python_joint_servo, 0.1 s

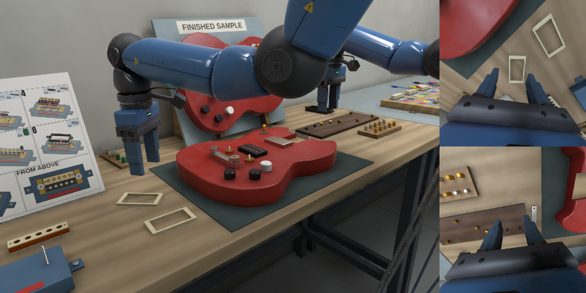R joints 13 6 102 0 -108 -3, 455 -303 101, 0 0 -100, 17 99 0, 45. L joints 11 22 76 0 -99 17, 561 308 85, 0 -1 -100, -47 88 0, 58. Torso joints 805. Base. Camera 13 624 340, 67 -66 -35, -71 -70 -5
right.servo_j([0.229, 0.096, 1.788, 0.001, -1.886, -0.057])
right.gripper.move(0.045)
left.servo_j([0.191, 0.389, 1.334, 0.006, -1.729, 0.296])
left.gripper.move(0.058)
torso.move(0.805)
base.move(0.000, 0.000, 0.000)

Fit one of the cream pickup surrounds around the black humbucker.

right.servo_j([0.231, 0.096, 1.788, 0.001, -1.886, -0.059])
left.servo_j([0.223, 0.419, 1.210, -0.003, -1.634, 0.368])
